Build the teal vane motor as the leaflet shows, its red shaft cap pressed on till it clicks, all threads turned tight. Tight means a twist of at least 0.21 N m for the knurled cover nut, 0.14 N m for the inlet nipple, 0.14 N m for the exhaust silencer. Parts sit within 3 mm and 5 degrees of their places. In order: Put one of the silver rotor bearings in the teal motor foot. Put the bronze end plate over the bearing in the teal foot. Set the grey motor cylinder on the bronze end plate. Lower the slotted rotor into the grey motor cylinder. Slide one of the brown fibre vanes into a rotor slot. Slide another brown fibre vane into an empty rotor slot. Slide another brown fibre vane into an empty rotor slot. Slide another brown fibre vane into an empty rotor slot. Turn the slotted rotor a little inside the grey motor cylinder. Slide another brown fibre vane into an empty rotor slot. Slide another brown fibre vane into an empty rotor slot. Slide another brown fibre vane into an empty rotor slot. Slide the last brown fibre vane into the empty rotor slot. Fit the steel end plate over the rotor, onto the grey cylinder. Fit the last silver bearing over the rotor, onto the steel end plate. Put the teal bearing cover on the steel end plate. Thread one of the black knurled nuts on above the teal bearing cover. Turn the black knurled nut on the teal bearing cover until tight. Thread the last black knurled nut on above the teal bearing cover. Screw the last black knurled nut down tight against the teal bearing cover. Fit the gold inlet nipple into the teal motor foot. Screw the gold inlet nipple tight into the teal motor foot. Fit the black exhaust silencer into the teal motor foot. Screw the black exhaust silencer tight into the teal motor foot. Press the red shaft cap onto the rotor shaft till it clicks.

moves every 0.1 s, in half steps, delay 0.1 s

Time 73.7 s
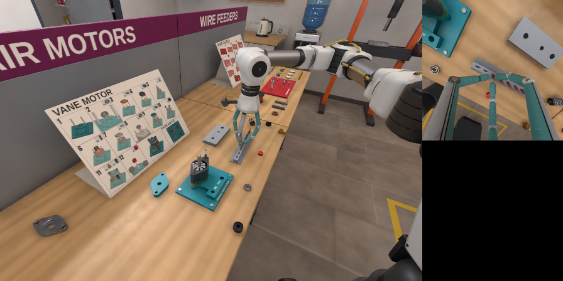C538 R537615403500600500542500591014t500487699i511507699m489507699e620542432

R503514499t500504500i497498500m504498500
Rt500504500
Rt500504500i497498500m504498500
Rt500504500i497498500m504498500
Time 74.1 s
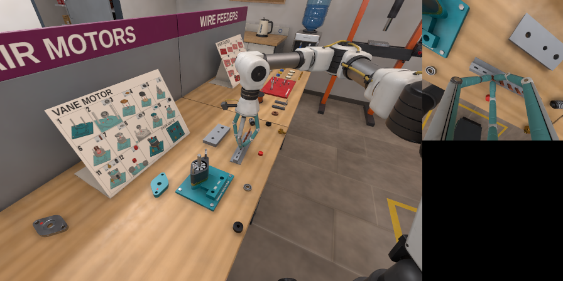C538 R537618403500600500542500591006t500491699i508505699m492505699e620542432

Rt500504500i497498500m504497500
Rt500501500i499500500m501499500
Rt500505498i494497497m506496497
Ri493496497m507496496
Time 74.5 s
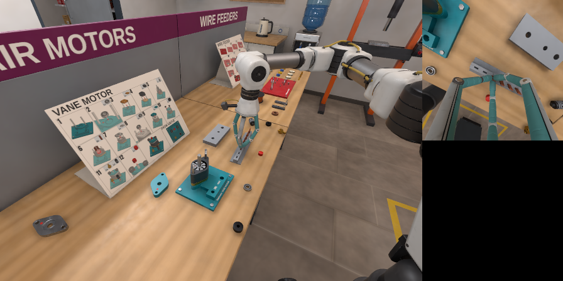C538 R537618403500600500542500591003t500492700i508504700m494504700e620542432

Rt500506498m508496497
Ri493496498
R501492496
R501466496
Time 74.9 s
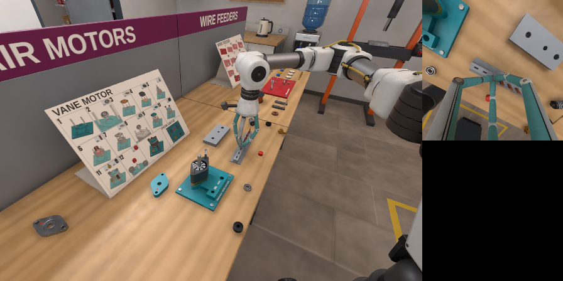C538 R537618403500600500542500591001t500494699i507504699m494503699e620542432

R500434496
R493404489500496500500
R483390477500492500500
R460386453500482500500
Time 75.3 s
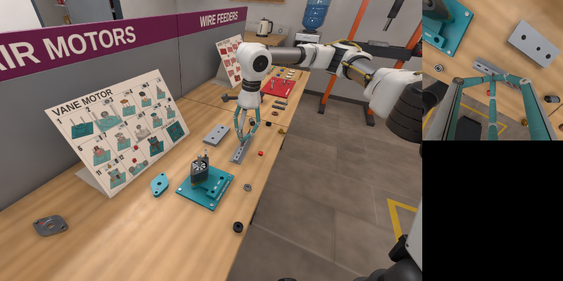C538 R536609402500600500542500591001t500494699i507504699m494504700e620542432

R438390427500474500500
R417400402501464498500
R405416389501458498500
R398432380503452499500
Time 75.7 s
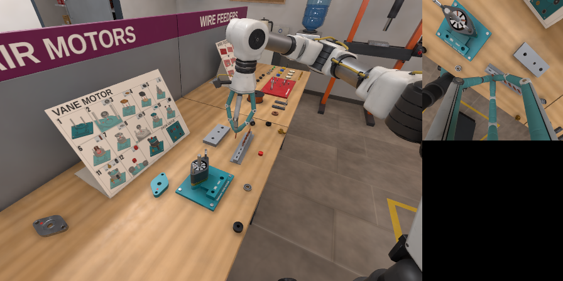C538 R526592391500600500528500596001t500494699i507504699m494504700e606541432

R396448375500450500500e343464457
R395462372500454500500
R396476375499460502500
R408494392501470503500
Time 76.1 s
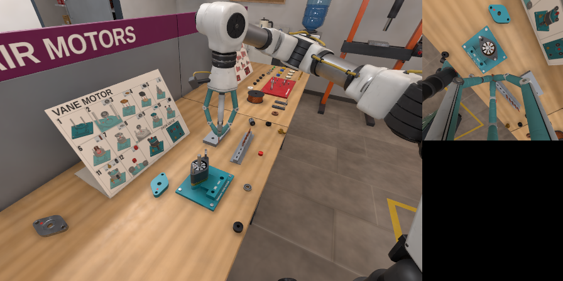C538 R510584372501600500502500600001t500494699i507504699m494504700e579537426

R428512413499478502500
R453542444499486502500i492497497m508497497
R476568467499492502500
R490578486
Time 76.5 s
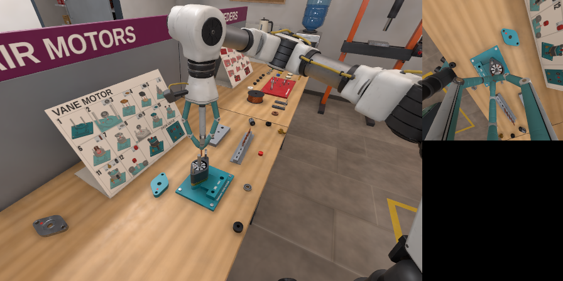C538 R498587359501600500490500600000t500495699i507503699m495503699e562535417

R498572493
R501546496
hold
hold
